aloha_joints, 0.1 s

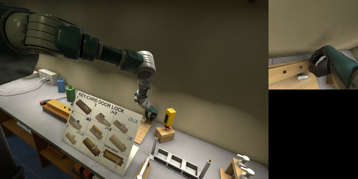R joints 67 59 -124 67 -144 37 -62, 490 -538 47, 0 -1 -100, 53 -85 1, 11, tips 15 34 124, 24 60 125, 6 60 125, -10 40 66, -21 39 59. Torso joints 905. Base. Camera -308 -490 637, 90 10 -42, 17 -98 11
[1.162, 1.033, -2.160, 1.167, -2.505, 0.649, -1.080, 0.12, 0.015, 0.034, 0.124, 0.024, 0.060, 0.125, 0.006, 0.060, 0.125, -0.010, 0.040, 0.066, -0.021, 0.039, 0.059, 0.905, 0.000, 0.000, 0.000]

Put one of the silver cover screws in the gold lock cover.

[1.162, 1.034, -2.160, 1.168, -2.507, 0.651, -1.079, 0.09, 0.015, 0.036, 0.124, 0.024, 0.058, 0.125, 0.006, 0.058, 0.125, -0.010, 0.040, 0.066, -0.021, 0.039, 0.060, 0.905, 0.000, 0.000, 0.000]
